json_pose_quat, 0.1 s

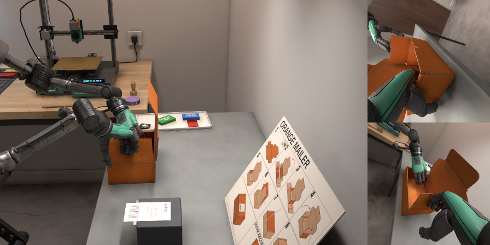R 539 -147 978, 5 8 -100, 53 85 9, 55, tips 15 12 124, 21 81 125, 4 83 125, -12 83 122, -28 85 109. L 587 95 880, 57 -2 -82, 0 100 -2, 44, tips 15 -17 125, 21 -76 125, 5 -76 125, -12 -77 121, -28 -79 109. Base. Camera 691 -1223 1571, 4 91 -41, 100 -4 -1
{"right": {"position": [0.539, -0.147, 0.978], "rotation": [0.012, 0.275, 0.961, 0.043], "gripper": 0.055, "thumb": [0.015, 0.012, 0.124], "index": [0.021, 0.081, 0.125], "middle": [0.004, 0.083, 0.125], "ring": [-0.012, 0.083, 0.122], "little": [-0.028, 0.085, 0.109]}, "left": {"position": [0.587, 0.095, 0.880], "rotation": [0.299, 0.000, 0.954, -0.009], "gripper": 0.044, "thumb": [0.015, -0.017, 0.125], "index": [0.021, -0.076, 0.125], "middle": [0.005, -0.076, 0.125], "ring": [-0.012, -0.077, 0.121], "little": [-0.028, -0.079, 0.109]}, "base": [0.000, 0.000, 0.000]}

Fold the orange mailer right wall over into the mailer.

{"right": {"position": [0.559, -0.135, 0.978], "rotation": [0.005, 0.109, 0.992, 0.064], "gripper": 0.056, "thumb": [0.015, 0.011, 0.125], "index": [0.022, 0.082, 0.125], "middle": [0.004, 0.083, 0.126]}, "left": {"position": [0.587, 0.096, 0.868], "rotation": [0.295, 0.002, 0.956, 0.004], "thumb": [0.014, -0.018, 0.125], "index": [0.024, -0.078, 0.126], "little": [-0.028, -0.078, 0.109]}}
